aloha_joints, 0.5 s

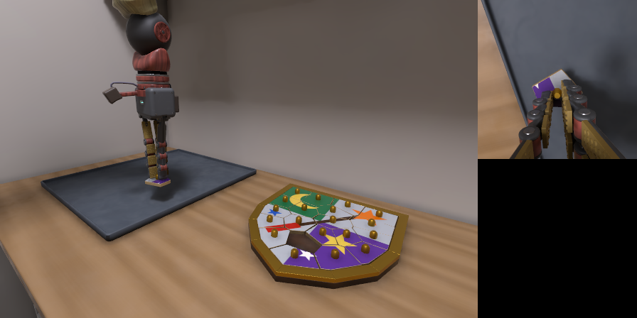R joints 11 20 42 92 1 26 15, 540 -94 78, 0 1 -100, 46 89 1, 10. Torso joints 339. Base. Camera 127 -460 265, 88 37 -29, 39 -92 1
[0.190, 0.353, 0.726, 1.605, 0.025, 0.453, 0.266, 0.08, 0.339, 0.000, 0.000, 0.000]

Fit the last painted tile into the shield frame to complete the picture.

[0.456, 0.410, 0.694, 1.534, -0.004, 0.502, 0.104, 0.00, 0.339, 0.000, 0.000, 0.000]
